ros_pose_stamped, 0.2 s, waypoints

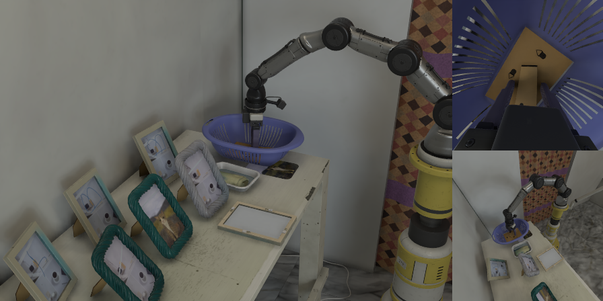R 400 -394 19, 1 0 -100, -29 -96 0, 50. Camera 1006 1082 883, -29 -83 -48, -94 33 -1
pose: {position: {x: 0.4002, y: -0.3944, z: 0.0194}, orientation: {x: -0.989, y: 0.147, z: -0.007, w: 0.000}}
gripper: {position: 0.0499}

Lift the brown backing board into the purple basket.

pose: {position: {x: 0.4003, y: -0.3943, z: 0.0694}, orientation: {x: -0.990, y: 0.145, z: 0.000, w: 0.000}}
gripper: {position: 0.0673}
